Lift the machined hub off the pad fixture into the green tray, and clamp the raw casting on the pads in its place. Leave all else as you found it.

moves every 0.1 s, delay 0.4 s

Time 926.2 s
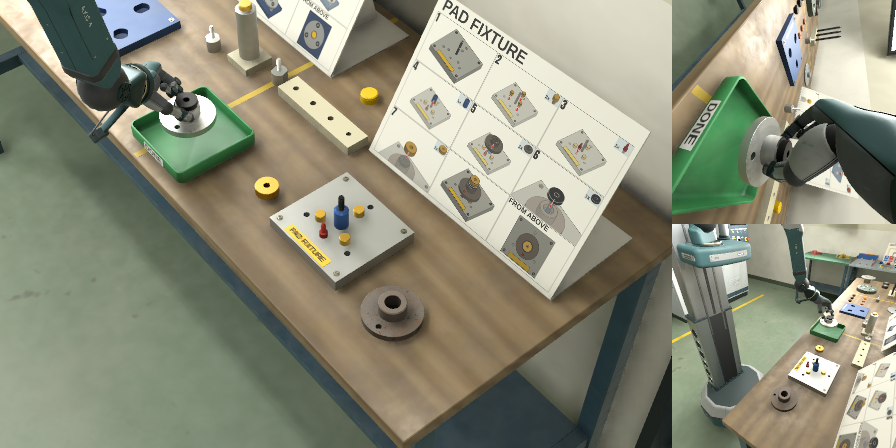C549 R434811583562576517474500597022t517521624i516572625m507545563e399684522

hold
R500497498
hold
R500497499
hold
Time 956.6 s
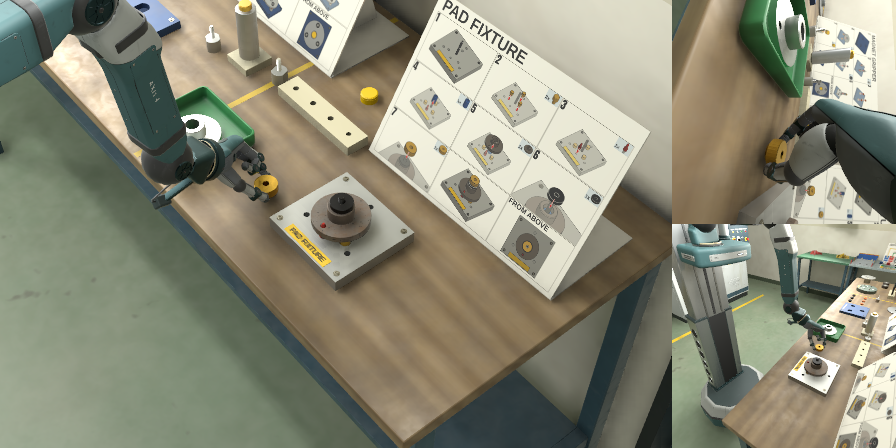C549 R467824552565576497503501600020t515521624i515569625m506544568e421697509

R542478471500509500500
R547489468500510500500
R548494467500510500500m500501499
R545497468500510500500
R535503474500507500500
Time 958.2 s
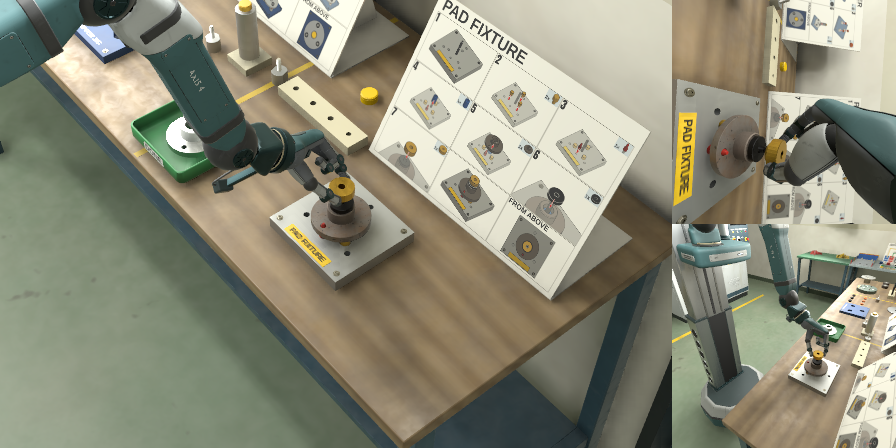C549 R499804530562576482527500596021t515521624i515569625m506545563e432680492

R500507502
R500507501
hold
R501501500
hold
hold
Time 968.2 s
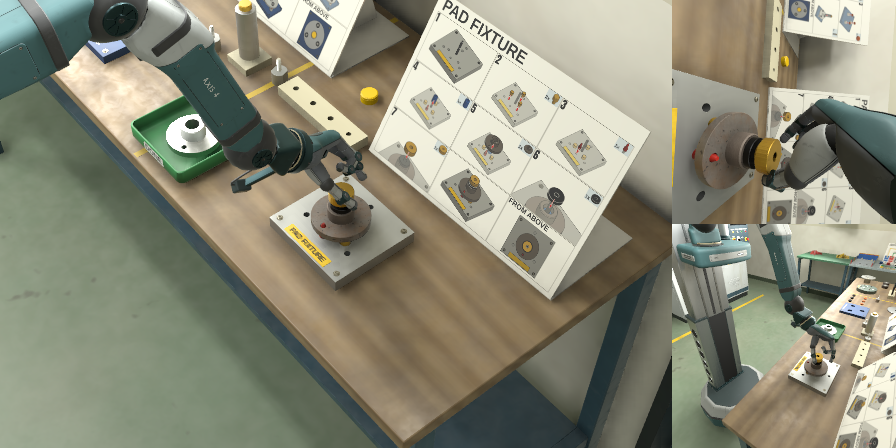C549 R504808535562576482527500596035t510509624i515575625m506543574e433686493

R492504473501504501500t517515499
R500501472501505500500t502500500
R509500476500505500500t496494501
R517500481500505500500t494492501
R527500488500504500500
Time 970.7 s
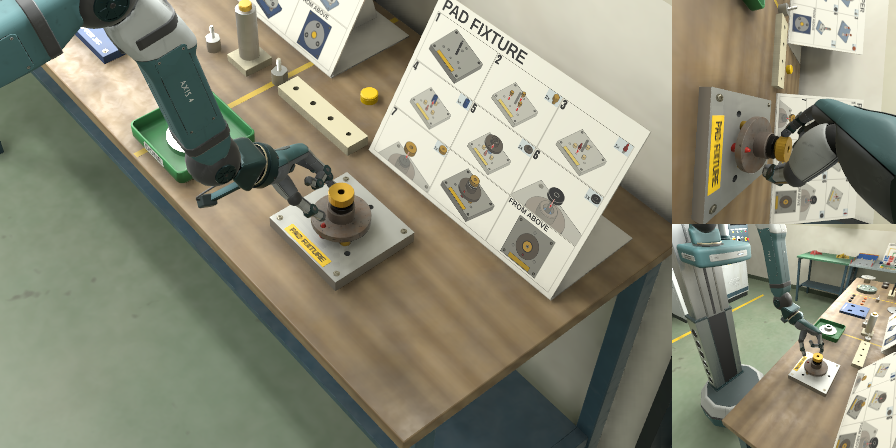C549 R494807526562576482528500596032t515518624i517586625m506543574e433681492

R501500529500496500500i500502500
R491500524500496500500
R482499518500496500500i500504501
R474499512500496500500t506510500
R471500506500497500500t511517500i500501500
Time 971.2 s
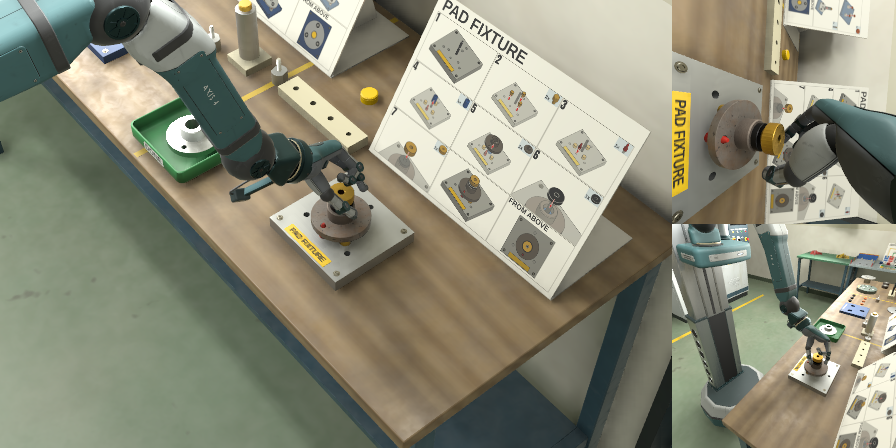C549 R505808530562576481530500596026t515517625i515572625m506543574e434686491

R475500495t513524501
R485500483500501500500t508523499
R493501472500503500500t502507500
R500500470501505500500t498497500
R510499475500505500500t496494501
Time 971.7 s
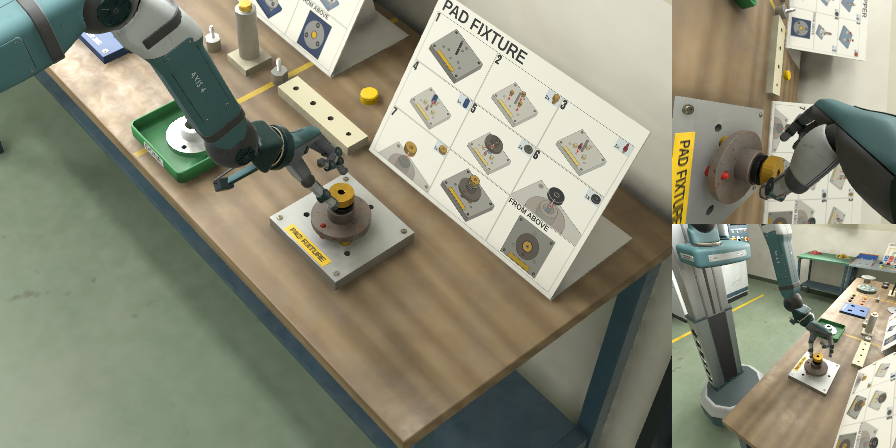C549 R496808537563576485523500597042t512503624i515577626m506543574e431684496

R518500482500505500500t497495500
R527500488500504500500
R532501492500504500500i498490500
R529501501500502500500i498484500
R519501511500500500500i499484499
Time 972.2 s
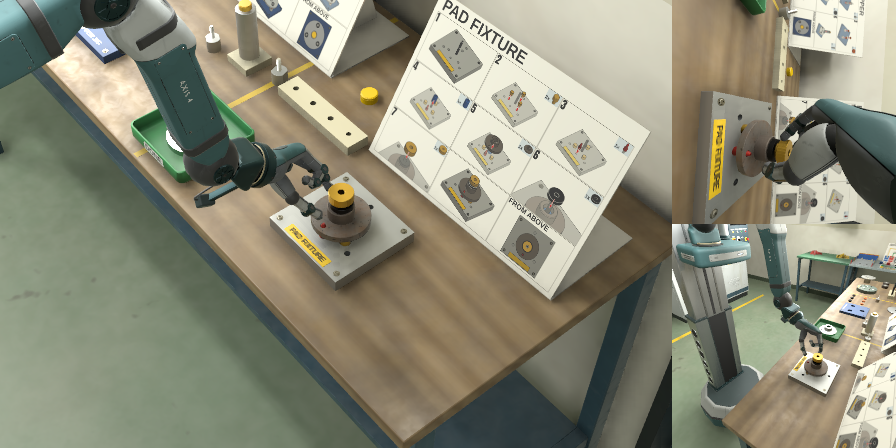C549 R492808527562576483527500596027t517520624i516581626m506543574e432681492

R509499514500499500500i500493499
R503500508i500501500
Ri501504500
R499500500
R499499502500499500500i500502500
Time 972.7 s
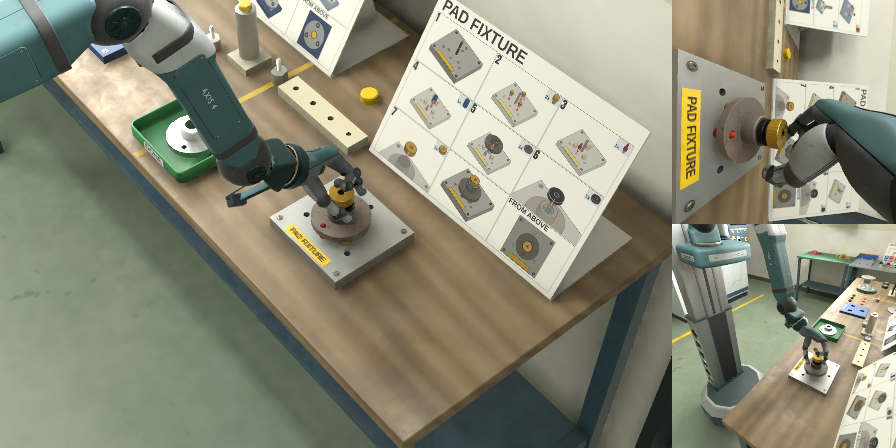C549 R505808527561576480531500595027t515517624i515575625m506543574e435685490

R499499511500498500500
R499500520500497500500
R491500521500496500500
R482499518500496500500
R475499512500496500500t505509500
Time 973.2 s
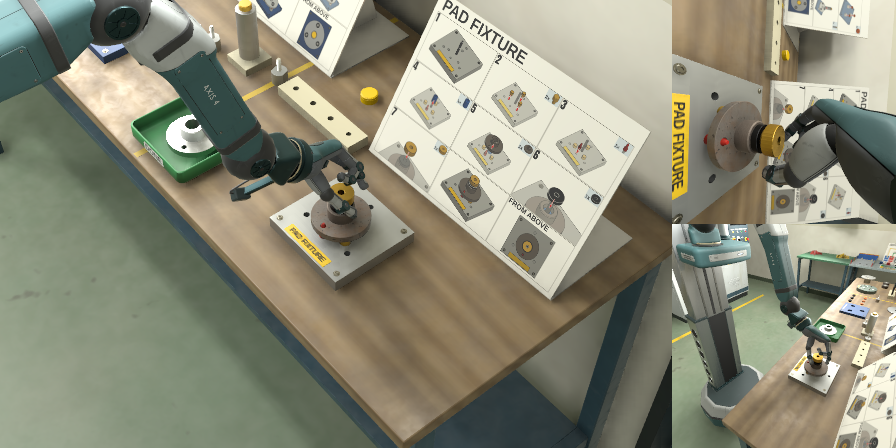C549 R505808529562576481530500595027t515517624i516576625m506543574e434686491

R473498506500497499500t509518501
R477498495t509524500
R485500483500501500500t505522499
R493501472500504501500t501507499
R499500470500505500500t498497500
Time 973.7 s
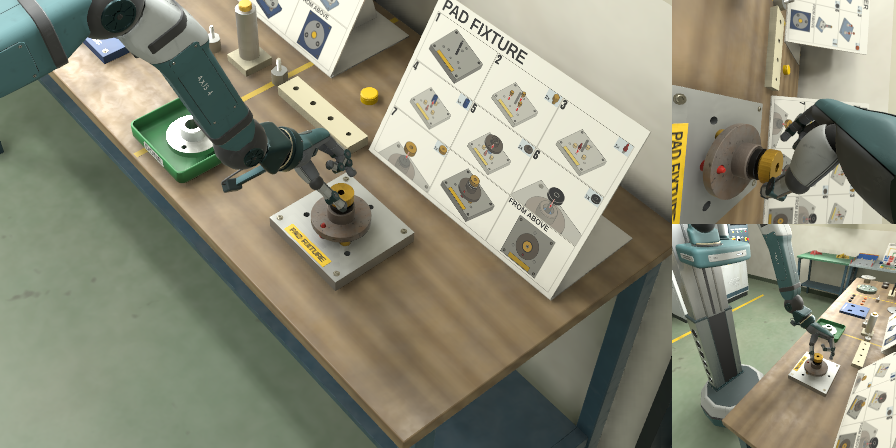C549 R499808536562577484524500597045t509500624i515577625m506543574e432686495

R509500475500505500500t497493501
R518500482500505500500
R528500488500504500500
R533501492500504500500i498489500
R529502501500502500500i498483500
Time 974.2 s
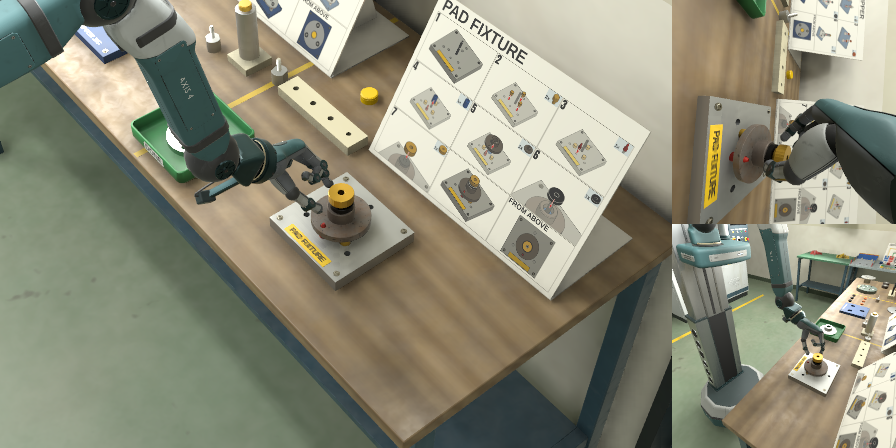C549 R492808528562576483526500597022t517522624i515577625m506543574e432681493

R519501513500500500500i500484500
R509499525500497500500i500493500
R501499529500496500500i500501500
R491500524500496500500i500504500
R482500518500496500500i500504500
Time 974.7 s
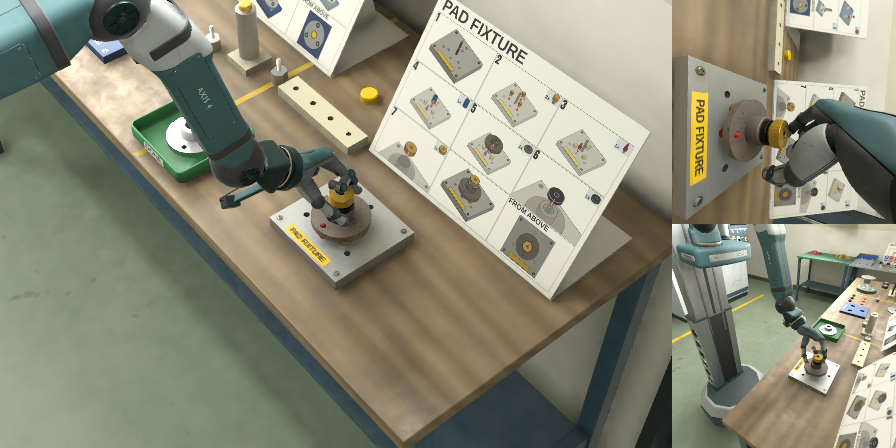C549 R503808525561576480531500595029t515517625i515579625m506543574e435684490

R474499512500496500500t505509500
R471499505500497500500t511516500
R476500495t513524500
R485500483500501500500t508523499
R493501472500503500500t502507500
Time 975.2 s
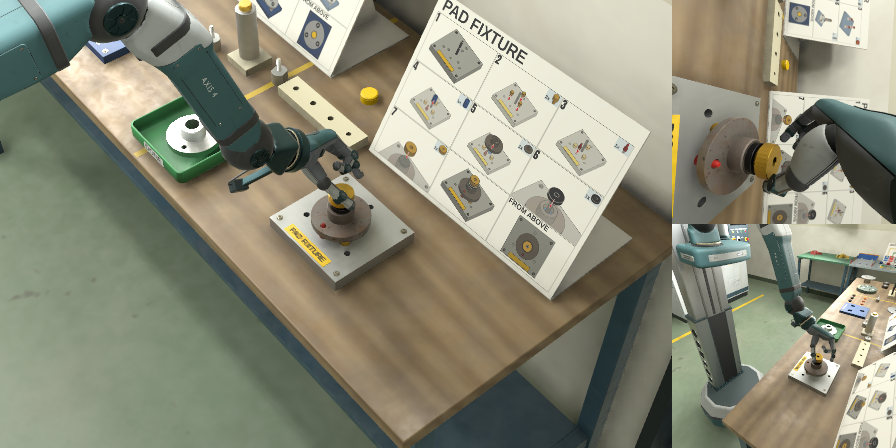C549 R504808535562576483526500596038t508506624i515575625m506543574e432686494

R499500469500505500500t498497501
R509500475500505500500t496494501
R518500482500505500500t497495500
R528501488500504500500
R533501492500504500500i498489500
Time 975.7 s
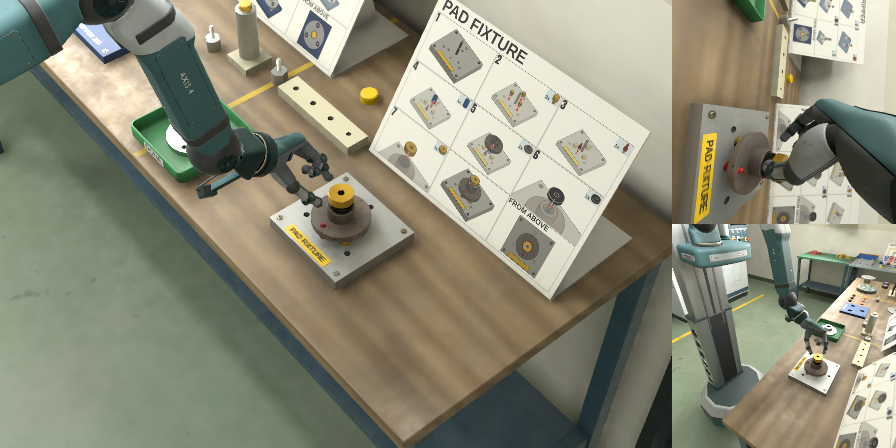C549 R492808532563576484524500597021t519524624i515576625m506543574e431682494

R529501500500502500500i499483500
R519500513500500500500i500484499
R509499525500497500500i500491499
R501500529500496500500i500501500
R491501524500496500500i500504501
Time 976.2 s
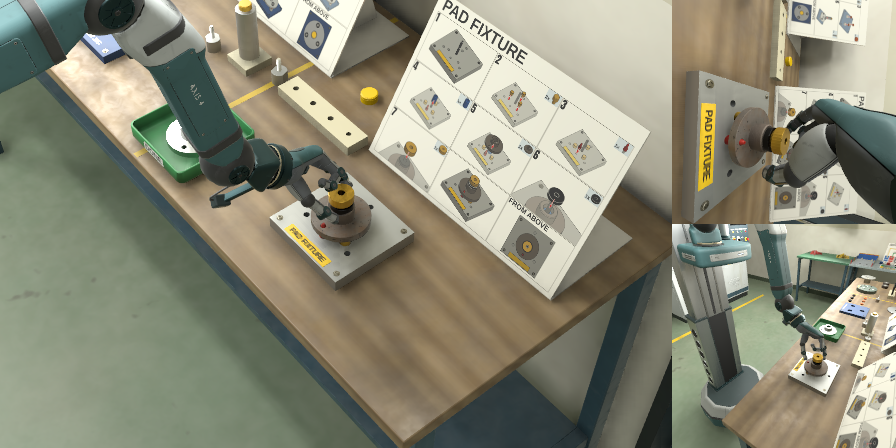C549 R500808525562576480531500595032t515517624i515587625m506543574e434683490

R482500518500496500500i500505500
R474499512500496500500i500503500
R471499506500497499500t510516501
R476498496t511523500
R485500483500501500500t506522499
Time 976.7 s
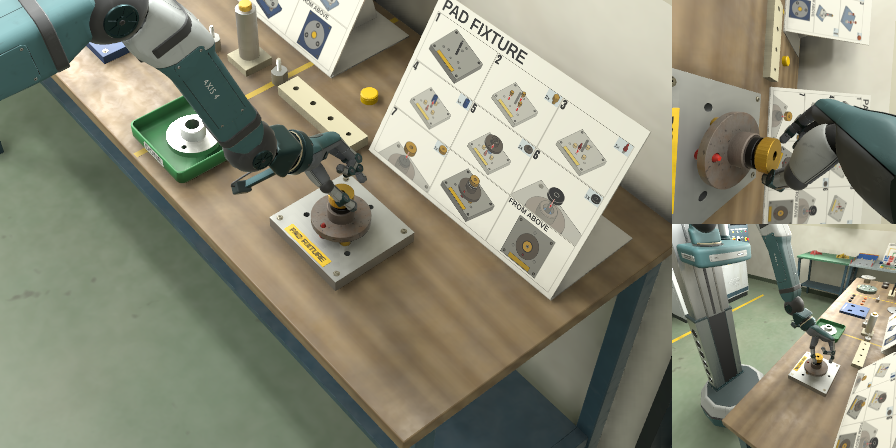C549 R504808534562576482527500596034t511509624i515574625m506543574e433687493

R493500472500504501500t501506499
R500500469500505500500t498497500
R509500475500505500500t497494501
R518501482500505500500
R527500488500504500500i499495500
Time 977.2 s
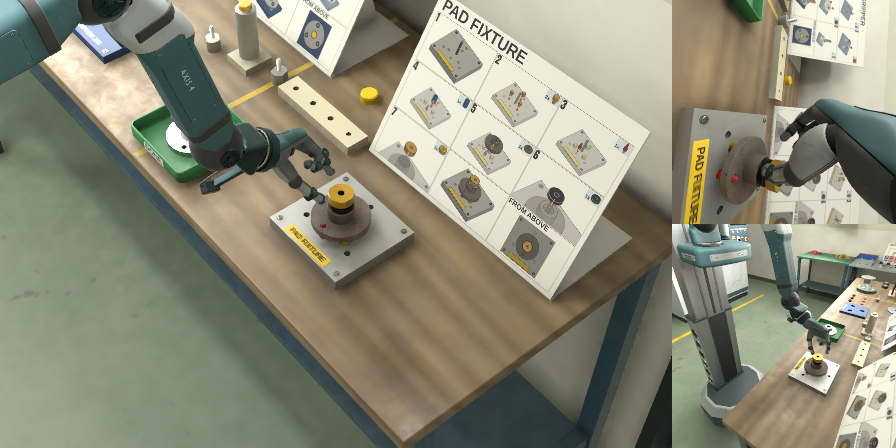C549 R492808535563576485523500597024t518521624i515577625m506543574e430683495

R532501492500504500500i498489500
R530501500500502500500i498483500
R520501512500500500500i500483500
R509499525500497500500i500492500
R501500529500496500500i500501500
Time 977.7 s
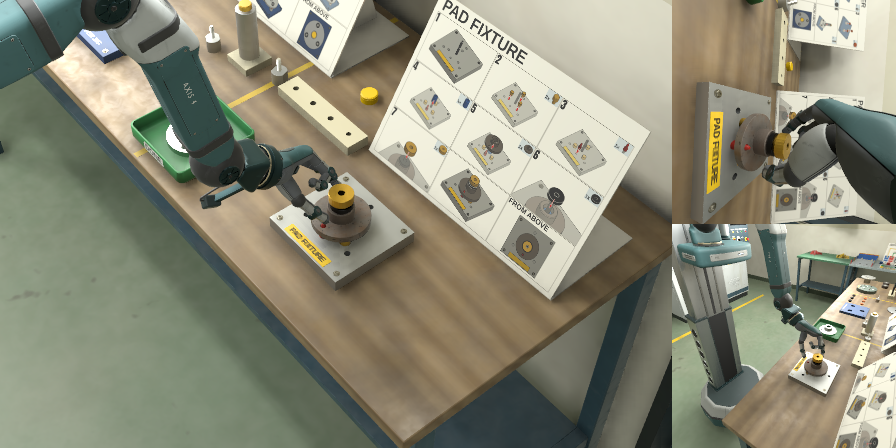C549 R496808526562576481529500596034t516517624i517590625m506543574e433682491

R491501524500496500500i500505500
R482499518500496500500t501502500
R474499513500496500500t504510500
R472499506500497500500t509517500
R475500494500499500500t514524500
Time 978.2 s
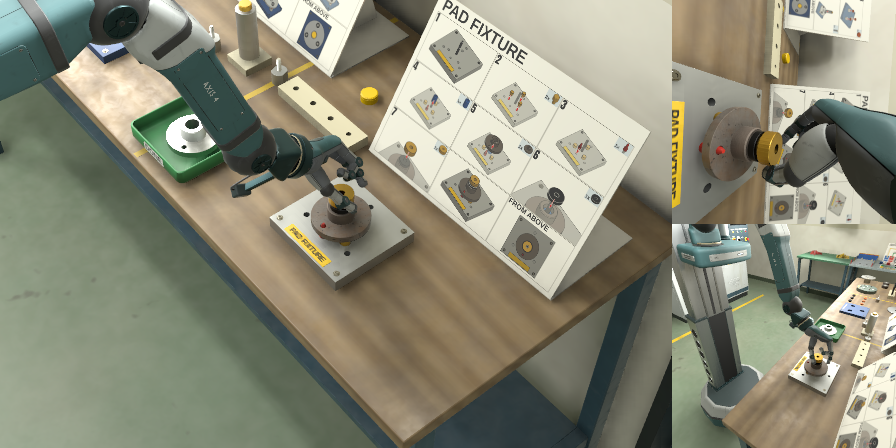C549 R505808533562576481528500596028t514515625i515572625m506543574e434687492

R484500483t512525499
R493500473501503500500t504509499
R500500469501505500500t499498501
R510500474500505500500t496493501
R518500484499504500500
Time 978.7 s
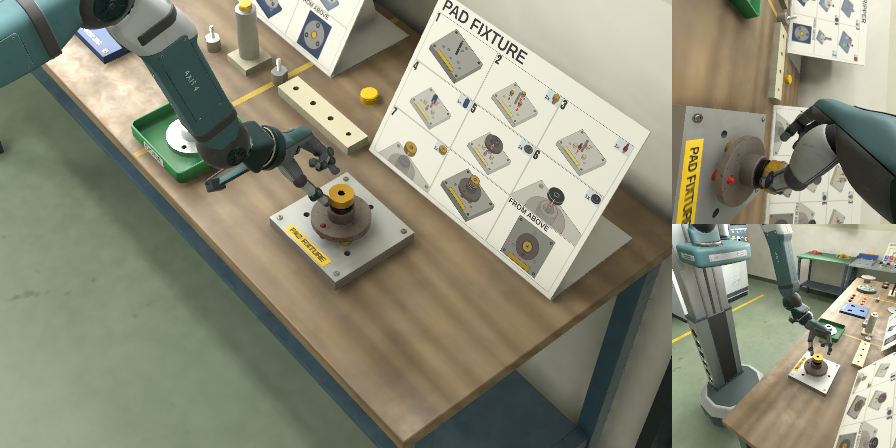C549 R493808537563576485522500597031t515514624i515577625m506543574e430684496

R521500501500502500500
R520501514500499500500i498491500
R514501512i498490500
Ri499493499
R499499502i500499500
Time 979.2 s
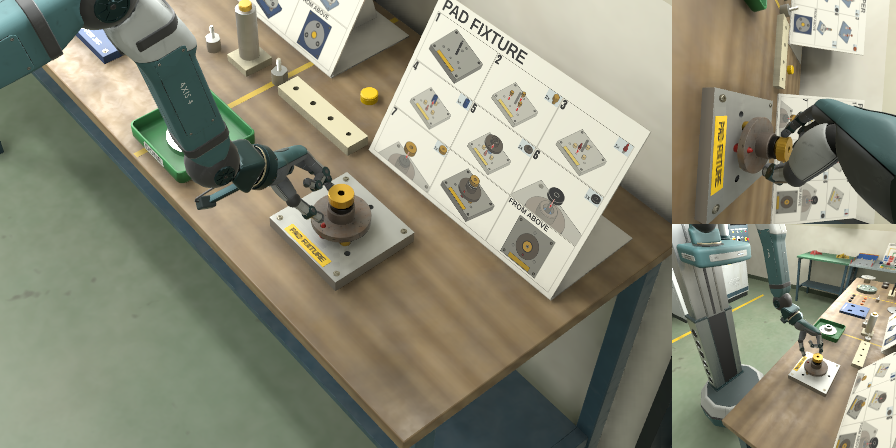C549 R492808526562576482528500596029t517519624i517583626m506543574e433682492

R499499502i500502500
Rt500504500i500501500
hold
R500500502500500500500t500505500
Rt500504500
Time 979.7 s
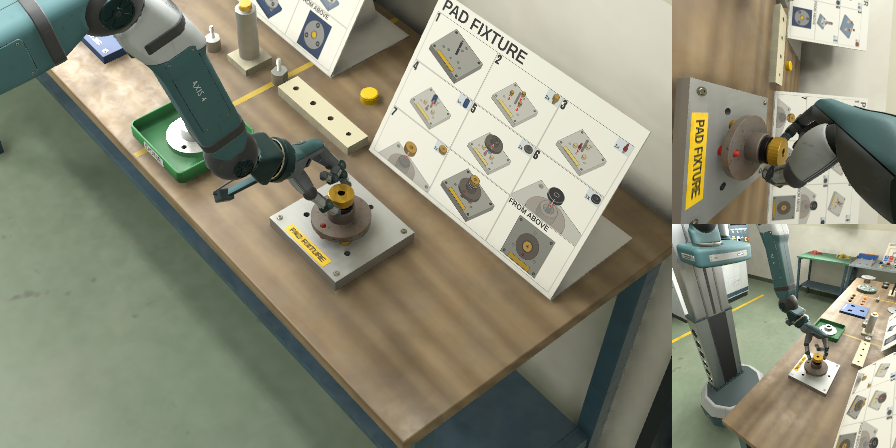C549 R498808530562576482527500596027t515517624i515574625m506543574e433684492

Rt500510499i501490499m500500499
Rt502526494i503475494m500500497
Rt504540485i505462486
Rt505544481i506462482m500500497
Rt505546479i506460481m500500497
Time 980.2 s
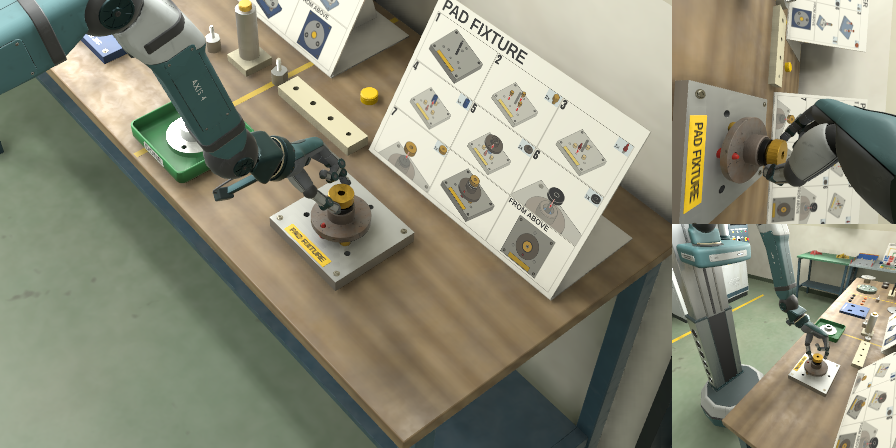C549 R498808531562576482527500596025t515519624i515575625m506543574e433684493

Rm500500497
R501499501500500501500m500500497
R503499501501503504500m500500497
R504498501503506507500
R504498501504507509500m500500497
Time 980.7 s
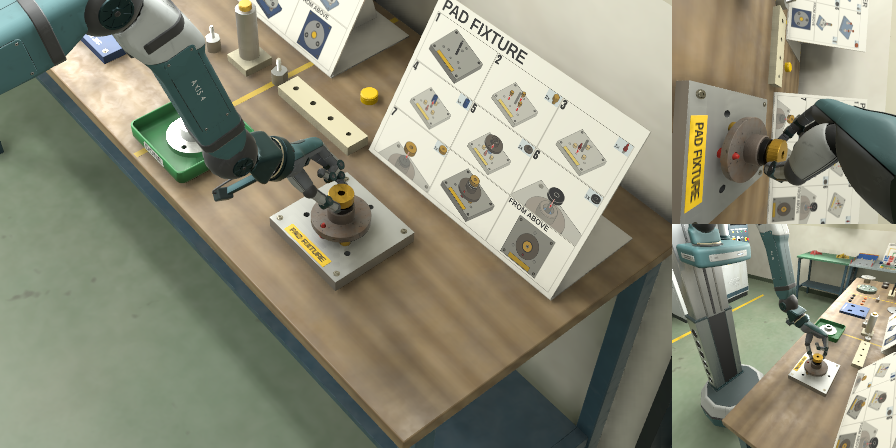C549 R498808531562576483527500596019t515522624i516569625m506543570e433684493

R505498501504508509500
R505498501504509509500
R505498501504509510500m500501498
R506498500505510509500
R506498499505511509500
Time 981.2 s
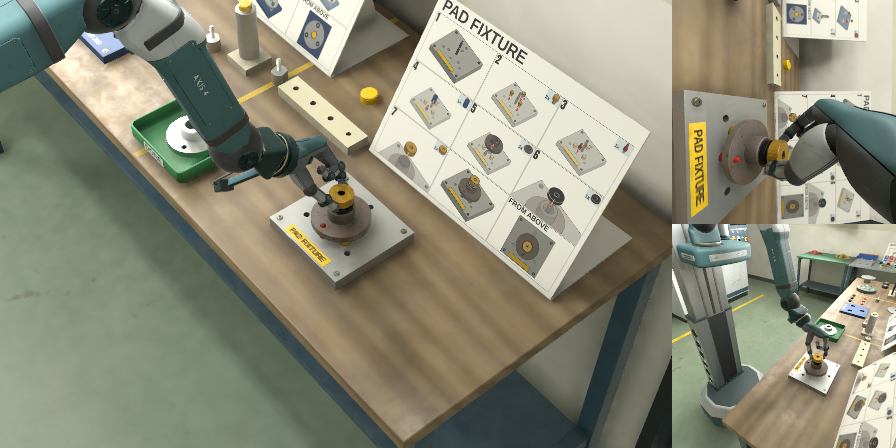C549 R498808531554582481533500594018t515523624i516569625m506544566e433683492

R506498499505511509500
R507498499505512509500t509545479
R507498498506512508500
R507498497507513508500
R507498497507514508500
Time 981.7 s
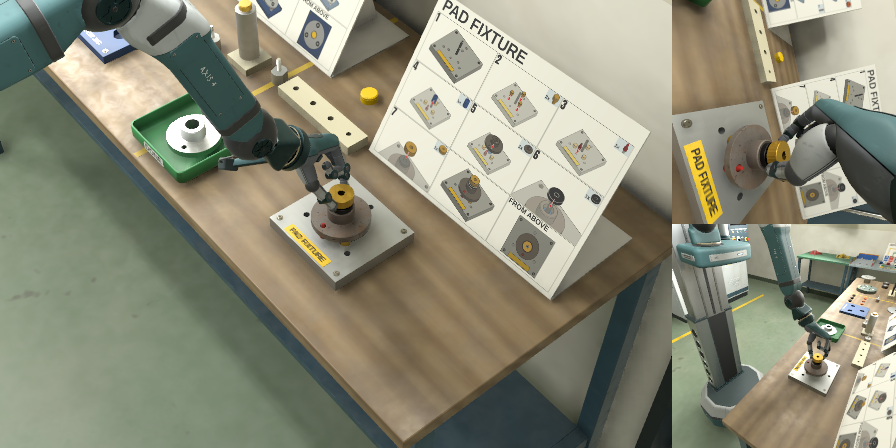C549 R498808531536591480548500588019t513523624i516568625m506545563e433682491

R507498497507514508500
R507498496507514507500
R507499495508515507500
R506499495509516507500
R506499494509516507500t512545479i505462481
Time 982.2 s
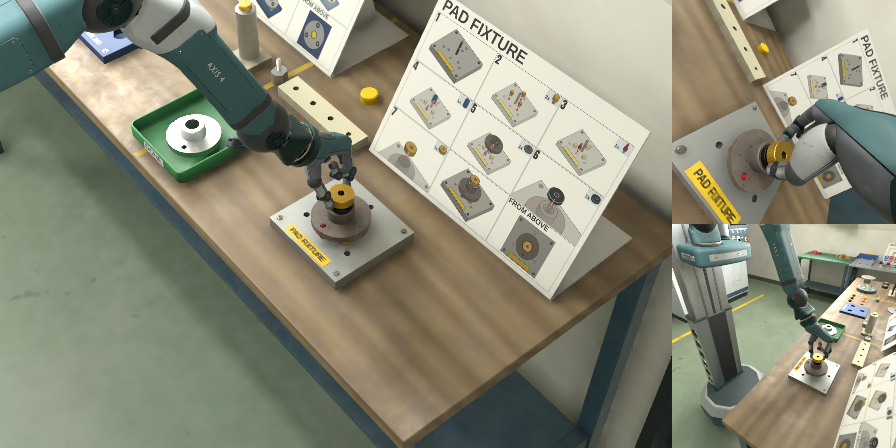C549 R498808532520597484563500578018t512523624i517568625m506545563e433682490

R507499493509516506500
R506499493508515505500t515545479
R506499493506510503500
hold
R505499494t516545479
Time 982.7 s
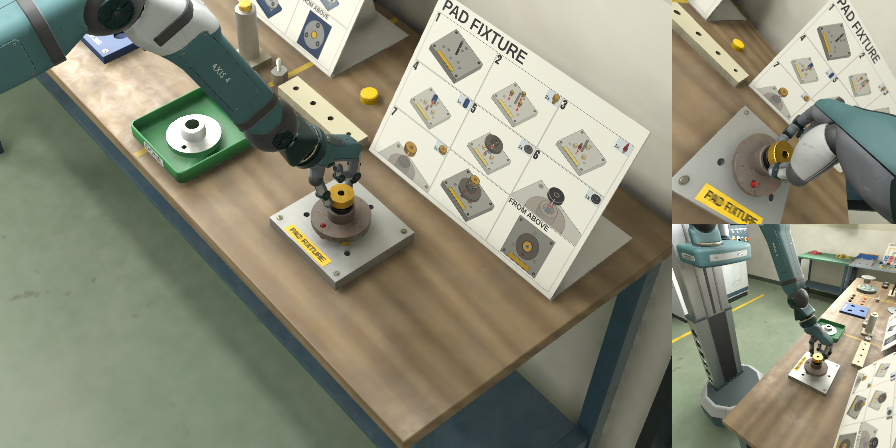C549 R498808532503600495581500558018t509523624i517568625m506545563e434682489

hold
Rt514535487i502470487
Rt505513497i500489497
R505498494t500499500i500501500
Rt499497500i499503500
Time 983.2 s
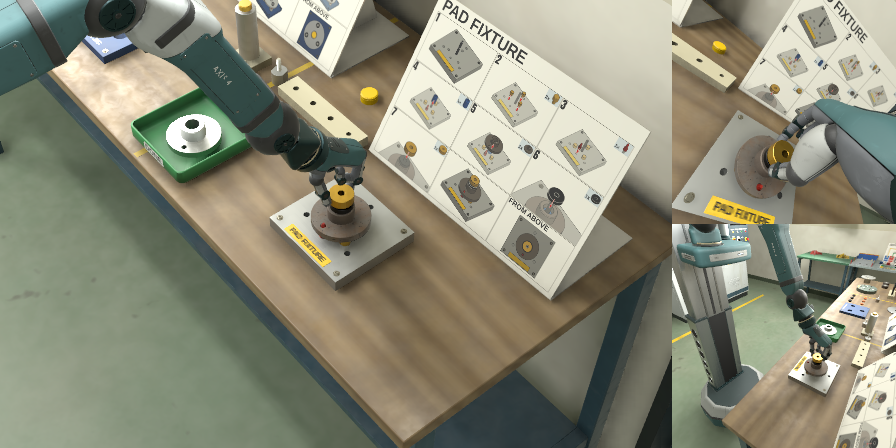C549 R499808532499600503588500547018t509523624i518568625m506545563e435682489

Rt499496499i499505500
Rt502484499i498518500m500499505
Rt504479499i497524500m500500506
R499500501t505486500i498515500m500500506
R500498500t503495501i498504500m500500506
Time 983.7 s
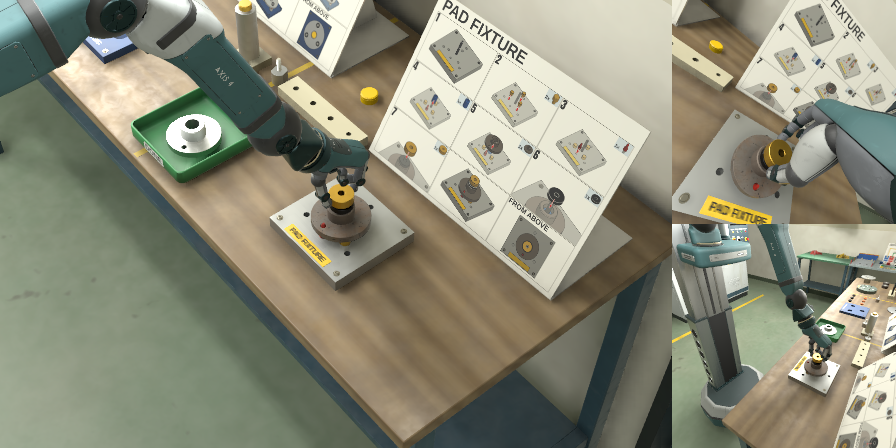C549 R500808531499600503589500546023t510520624i519571625m506545563e435682488

R500492500t502501501m500499505
R500484499t501502501
R499475499499499500500m500500502
R497468498498497498500
R490465495495490494500
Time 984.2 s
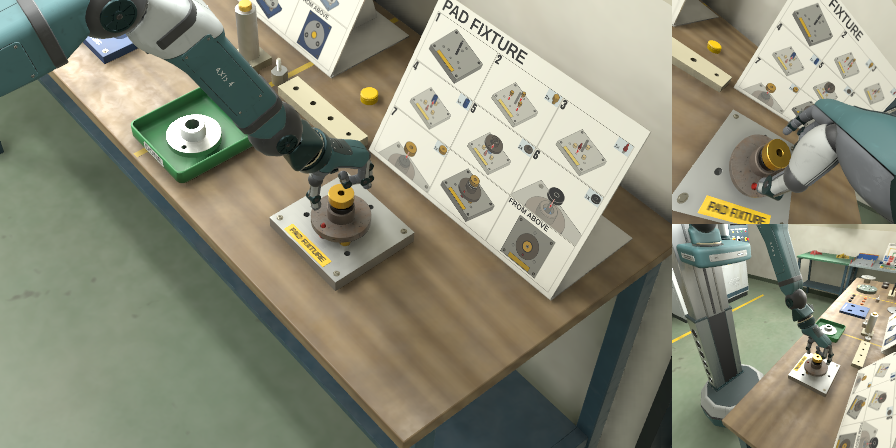C549 R500807530499600503589500546050t514502624i516590626m506544571e435681488

R483467493492483490500
R478474492489479487500
R477481491488478486500
R476485490487478485500
R476486490486478485500
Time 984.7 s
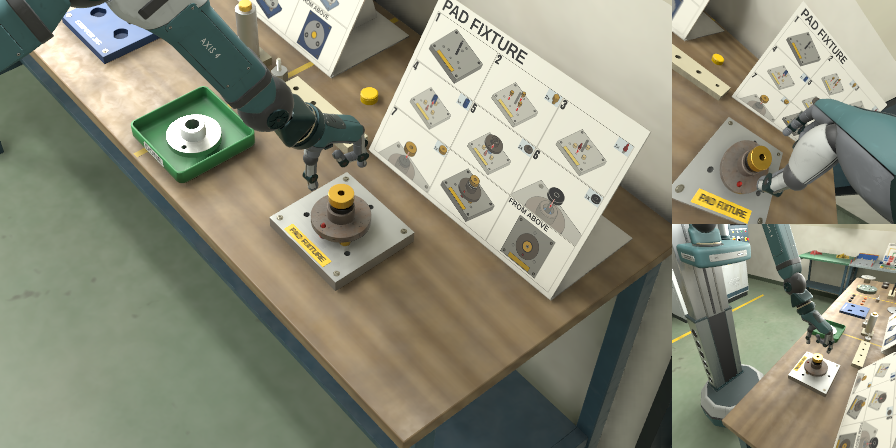C549 R497793529505600499584497554047t515504625i515589626m506544574e431669486

R476487490486478485500
R477487490487479485500
R480488490488482486500
R484491492490486489500
R491495495494492494500
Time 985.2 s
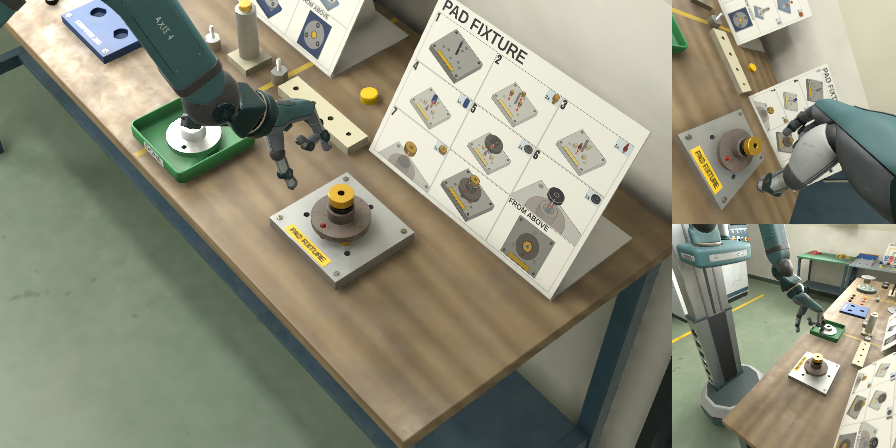C549 R486783523534593485554494584047t515504625i515589626m506544574e424656485

hold
hold
R501501500500500500500
hold
hold
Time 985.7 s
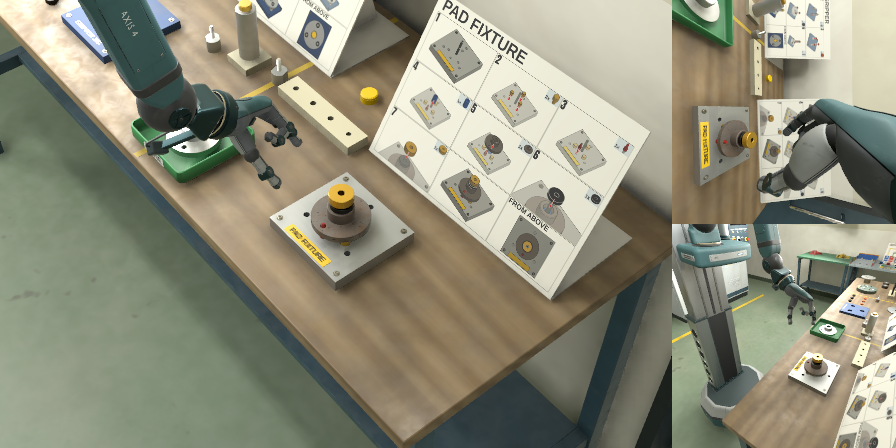C549 R479777519555581482531500595047t515504625i515589626m506544574e419650484

hold
hold
R500499499
hold
R500500499
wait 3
